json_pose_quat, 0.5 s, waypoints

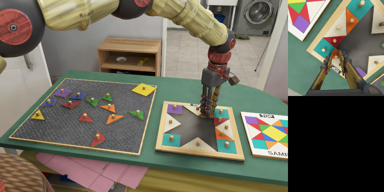R 650 -492 890, 0 0 -100, -72 70 0, 26. Camera -115 -404 1430, 82 19 -55, 22 -98 -1
{"arm": {"position": [0.650, -0.492, 0.890], "rotation": [0.000, 0.388, -0.922, -0.002], "gripper": 0.026}}

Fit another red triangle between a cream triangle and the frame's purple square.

{"arm": {"position": [0.648, -0.489, 0.908], "rotation": [0.000, 0.386, -0.922, -0.002]}}
